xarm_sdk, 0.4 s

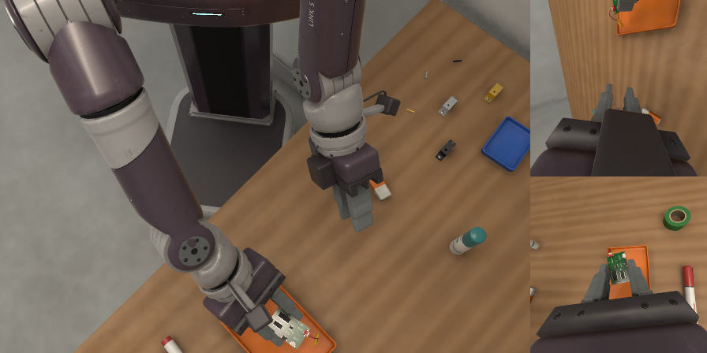R 548 232 950, 31 57 -76, 86 -51 -3, 34. L 392 315 1008, 51 31 -80, -61 -52 -59, 24. Camera 595 224 1695, -33 -6 -94, -14 99 -1
right.set_servo_cartesian([547.8, 232.2, 949.9, -177.5, -40.5, 57.7])
right.set_gripper_position(308)
left.set_servo_cartesian([391.5, 314.9, 1008.5, -143.5, -4.1, -52.7])
left.set_gripper_position(213)

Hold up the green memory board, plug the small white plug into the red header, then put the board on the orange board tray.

right.set_servo_cartesian([542.6, 218.1, 904.5, -177.0, -40.1, 56.2])
right.set_gripper_position(215)
left.set_servo_cartesian([391.4, 314.7, 1008.5, -143.5, -4.1, -52.7])
